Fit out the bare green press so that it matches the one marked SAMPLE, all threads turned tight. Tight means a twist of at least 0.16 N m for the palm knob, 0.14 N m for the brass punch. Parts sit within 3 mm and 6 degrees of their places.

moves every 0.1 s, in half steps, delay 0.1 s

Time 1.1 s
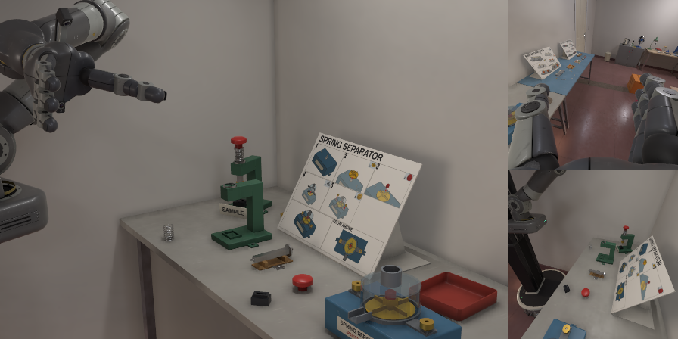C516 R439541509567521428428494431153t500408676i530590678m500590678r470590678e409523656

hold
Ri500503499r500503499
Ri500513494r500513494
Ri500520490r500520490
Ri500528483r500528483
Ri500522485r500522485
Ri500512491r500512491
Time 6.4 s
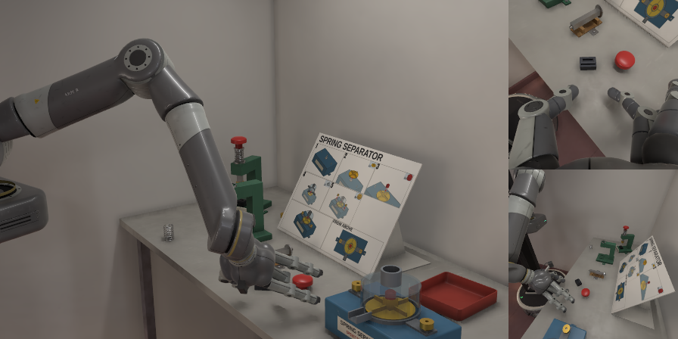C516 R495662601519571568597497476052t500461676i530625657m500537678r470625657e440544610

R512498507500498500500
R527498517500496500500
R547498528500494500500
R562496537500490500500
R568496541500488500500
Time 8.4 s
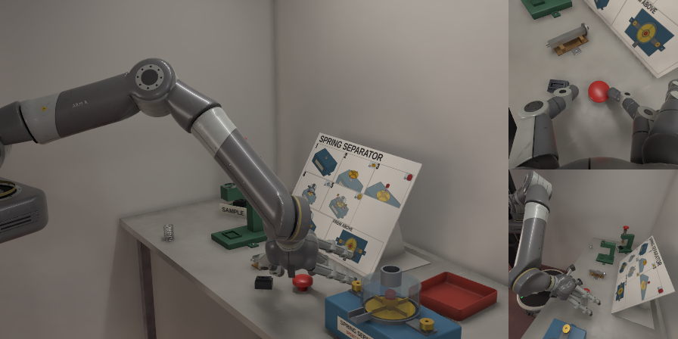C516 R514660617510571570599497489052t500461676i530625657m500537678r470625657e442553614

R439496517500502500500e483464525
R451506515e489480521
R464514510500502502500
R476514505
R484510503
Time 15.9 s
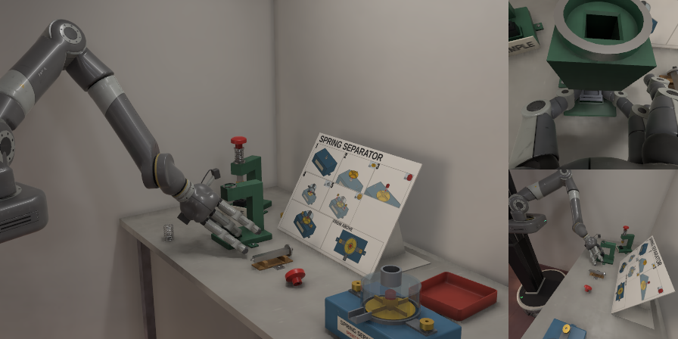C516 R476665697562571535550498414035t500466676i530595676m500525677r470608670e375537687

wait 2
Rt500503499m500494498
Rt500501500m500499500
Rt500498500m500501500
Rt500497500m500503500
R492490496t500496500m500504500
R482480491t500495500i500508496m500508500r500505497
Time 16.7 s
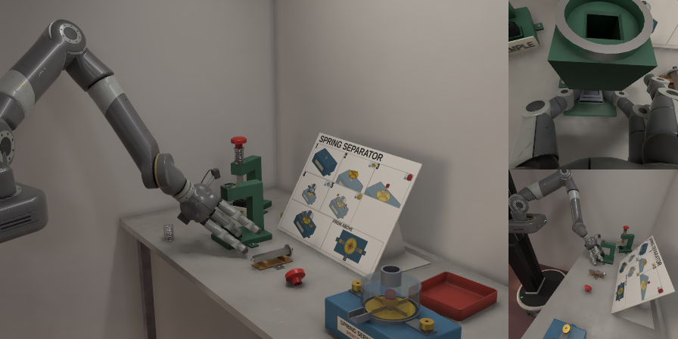C516 R476665697562570535550498414039t500464676i530595676m500527678r470608670e375537687

R461470486498496502500t500498500i500516491r500511492
R443464483496492506500t500501500i500517490m500506500e480436465
R425466488493484512500t500501500i500516490r500507495
R412474495487476517500i500512491r500505495
R406482501485470519500i500510492r500506495
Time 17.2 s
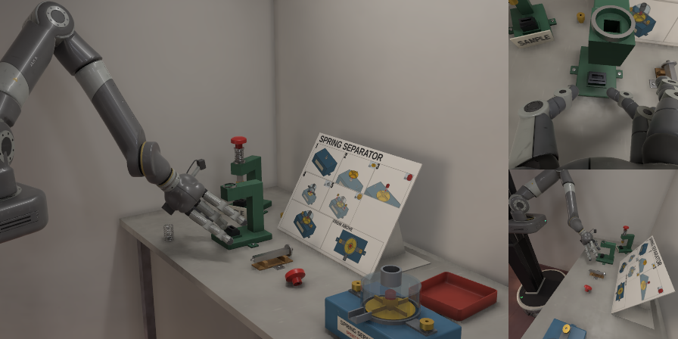C516 R463657693556574536556498417050t500462676i530613666m500535678r470617663e370524680

R406486503483466521500i500507494r500507494
R420490502481462519500i500505496
R438494503485462515500
R458496504494460506500
R470500502504458500500e527494483
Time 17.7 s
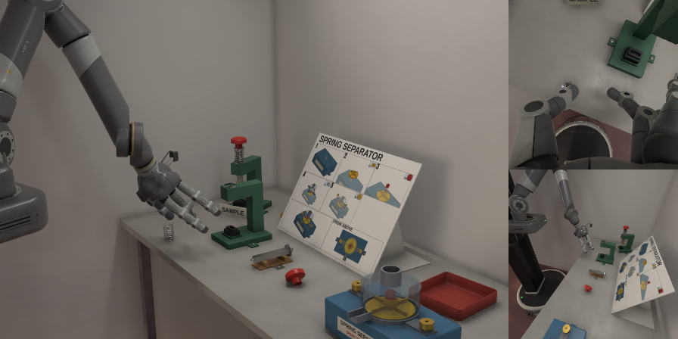C516 R439654694532587538580497440051t500462676i530624657m500536678r470625657e370507663

R472506501514466495500e522510505
R474510507522478491500e515524525
R481518515520486491500
R489524519516492493500
R497524516510496495500
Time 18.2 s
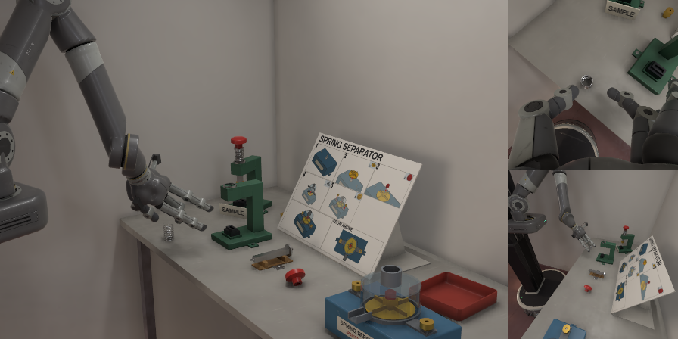C516 R431655697525580555593497463051t500462676i530624657m500536678r470625657e375510666

R503518514
R500510508502500500500
hold
hold
hold
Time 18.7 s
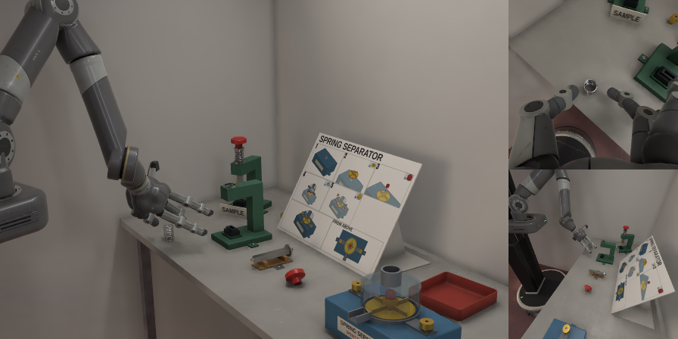C516 R431659700525576559594496465051t500462676i530624657m500536678r470625657e376516672

hold
R503510510t500505500m500496500
R505522520
R505534520m500496500
R503538514
R500532506t500505499i500495504m500493499r500497502
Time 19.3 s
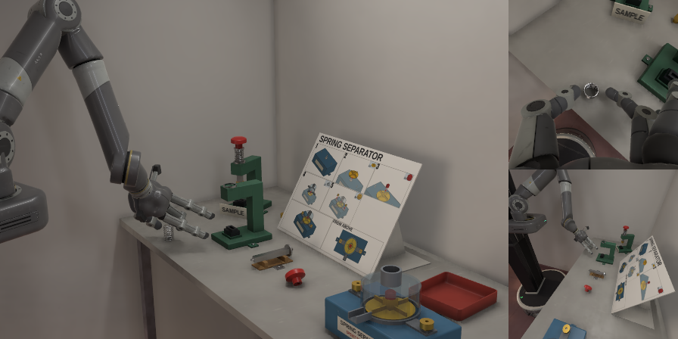C516 R432664703525577559594496465043t500466676i530624657m500532678r470625657e377521676

R500522502t500501500i500500501m500499500r500500499
R500510500t500504499i500498502m500495499r500499501
Rt500499501i500503498m500502501r500503497
hold
Rt500498501r500505496
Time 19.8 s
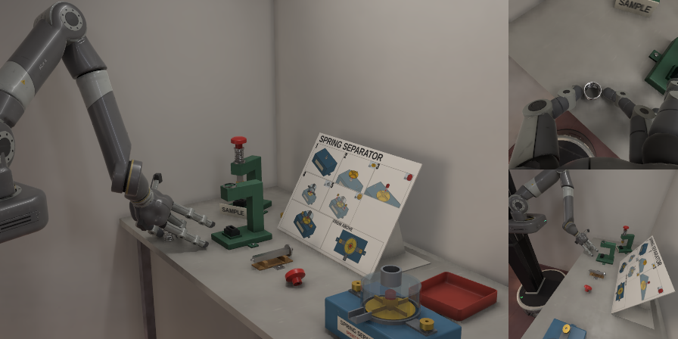C516 R432669704525576559594496465036t500469675i530623658m500528677r470621661e378526679

Rt500503500m500496500
Rt500505500m500495500
Rm500495500r500503497
Rt500505500m500495500
Rt500505500m500495500
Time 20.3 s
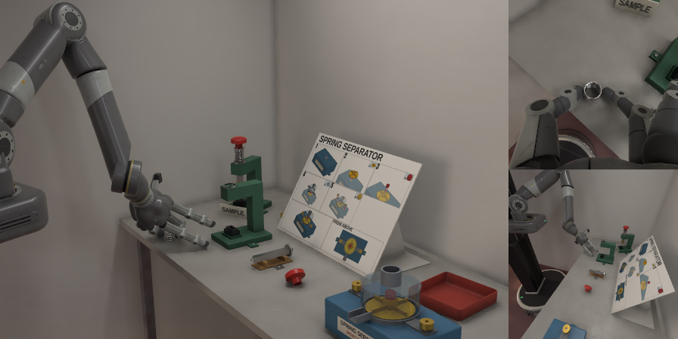C516 R432669704525576559594497465031t500472676i530625657m500526678r470623659e378526679

Rt500505500m500495500
Rt500501500m500499500
Rt500503499i500499501m500495498r500503497
Rt500506498i500495504m500490496r500499501
Rt500505498i500491508m500492497r500495504
R500498500t500503499m500496499r500495504
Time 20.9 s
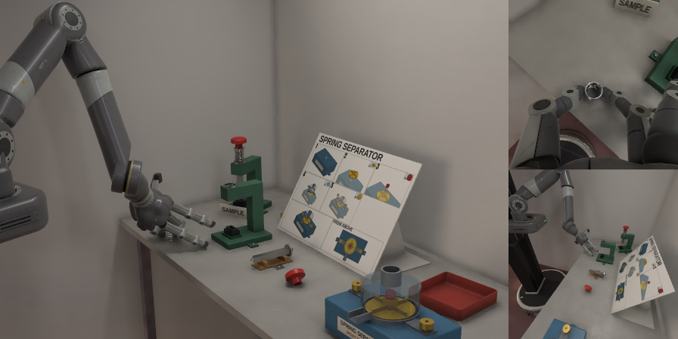C516 R432669704525576559594497465024t500475676i530623658m500522678r470620661e378526679

R502486500500502500500i500492506
R504470500500506500500i500496503r500497502
R506460496498516502500
R510458493496526502500i500497502r500498501
R519454489492538502500t500504499m500494498r500497502
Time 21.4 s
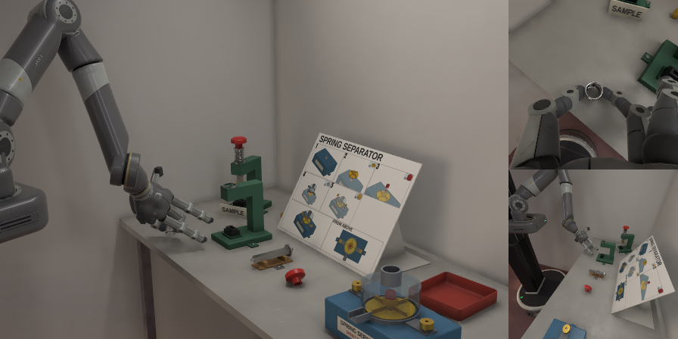C516 R433663703528577557591497459024t500475676i530614666m500522678r470614666e375520676

R529448484492546504500i500496503m500493498r500495504
R539436478492548506500t500505498i500494504m500492497r500492505
R551424477492546506500t500506498i500494504m500491497r500494504
R561418483494542504500t500507498m500490497r500498501e487448433
R567422488494536504500i500496502m500489497r500497502e509456433
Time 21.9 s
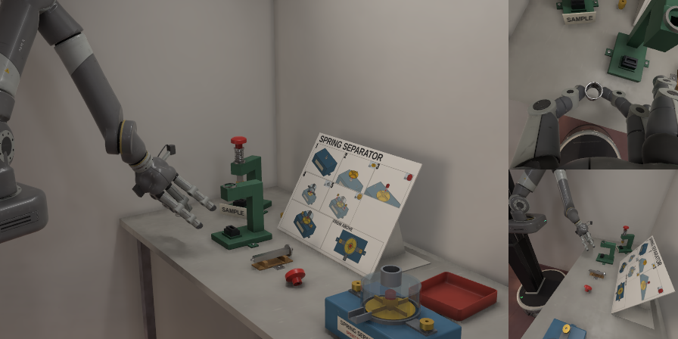C516 R442647698544582538568498426024t500475676i530607671m500522678r470606671e366504662

R570432496494530504500t500508497
R568442500496526504500i500497501m500488496r500496502
R568448502498524504500i500496502r500498501
R570452504498524502500t500507498i500495502
R570460506496522504500t500506498i500495502m500489496r500498501e547504478
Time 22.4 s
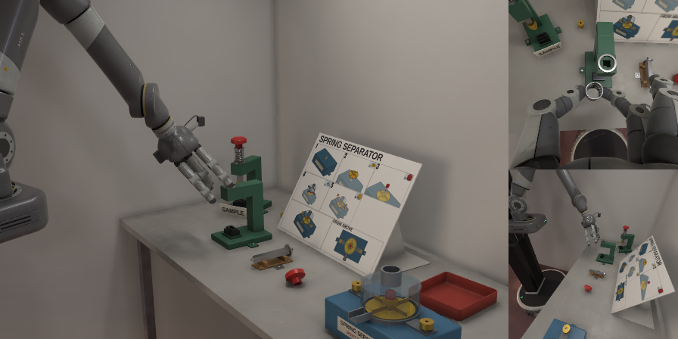C516 R461629696549585521544497410023t500476675i530602673m500522678r470602674e374496645

R563476509498518504500t500505499i500496502m500491497e549512487
R550492505500514502500t500504499m500493498r500499500e540514498
R528508505500510500500r500499500e526514507
R512514501t500503499i500504498m500495498r500501499
R504510500i500506497r500503498
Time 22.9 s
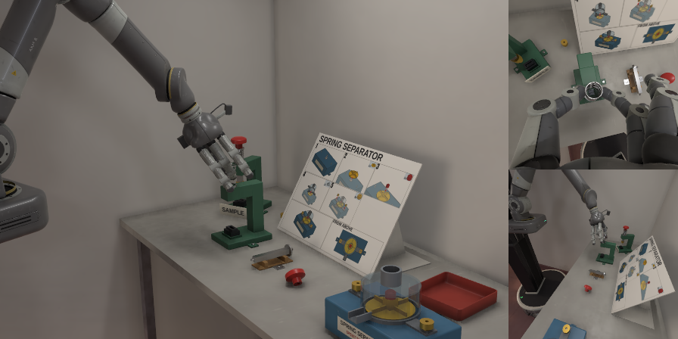C516 R476624698549587512528497404024t500475676i530596676m500522678r470600674e385499643

Ri500508496r500505497
Ri500506496r500505497
Ri500505497
hold
hold
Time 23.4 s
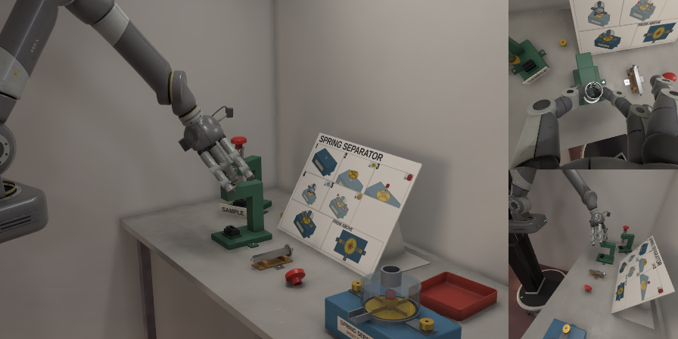C516 R476626698549586512528497404024t500475676i530605671m500522678r470605671e386499644

hold
R500506502500500502500
R500512502m500495499r500502499
R502510502500502502500e512504499
R500506500
R500504500
